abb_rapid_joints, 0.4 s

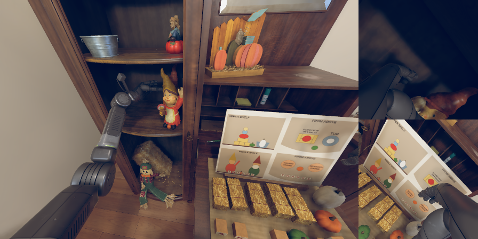R joints 105 106 -55 130 104 -86 20, 315 -397 286, 0 0 -100, 99 14 0, 96, tips 15 -12 123, 21 106 124, 4 106 125, -13 107 122, -28 104 102. L joints 70 12 -6 59 59 -39 49, 805 169 302, 45 -89 -3, -89 -45 0, 96, tips 15 8 124, 21 -103 125, 4 -107 125, -13 -107 122, -28 -105 102. Torso joints 177. Base. Camera 173 5 540, 80 6 -59, 7 -100 -1
T_ROB_R: MoveAbsJ [104.9,106.0,-54.7,130.0,103.6,-86.1,20.1], vmax, fine, tool0;
T_ROB_R: g_MoveTo 96.0;
T_ROB_R: Set_thumb [14.9,-12.1,123.1];
T_ROB_R: Set_index [21.1,105.7,124.2];
T_ROB_R: Set_middle [4.0,106.3,125.3];
T_ROB_R: Set_ring [-12.5,106.7,121.6];
T_ROB_R: Set_little [-28.1,104.4,102.2];
T_ROB_L: MoveAbsJ [69.6,11.8,-6.1,58.8,58.9,-39.4,49.1], vmax, fine, tool0;
T_ROB_L: g_MoveTo 96.0;
T_ROB_L: Set_thumb [14.9,7.9,124.1];
T_ROB_L: Set_index [20.6,-103.4,124.8];
T_ROB_L: Set_middle [4.1,-106.8,124.5];
T_ROB_L: Set_ring [-12.8,-106.7,121.5];
T_ROB_L: Set_little [-27.8,-104.8,101.9];
Set_torso [177.3];
Set_base [0.0,0.0,0.0];

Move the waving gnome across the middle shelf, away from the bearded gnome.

T_ROB_R: MoveAbsJ [104.9,106.0,-54.8,129.9,103.5,-86.0,19.9], vmax, fine, tool0;
T_ROB_L: MoveAbsJ [58.5,17.6,-8.0,89.7,39.9,-53.6,73.9], vmax, fine, tool0;
T_ROB_L: Set_thumb [14.9,12.5,123.1];
T_ROB_L: Set_index [20.6,-105.0,124.1];
T_ROB_L: Set_middle [4.1,-106.1,124.8];
T_ROB_L: Set_ring [-12.8,-106.9,121.5];
T_ROB_L: Set_little [-27.9,-105.7,101.5];
Set_base [-0.2,0.0,0.0];
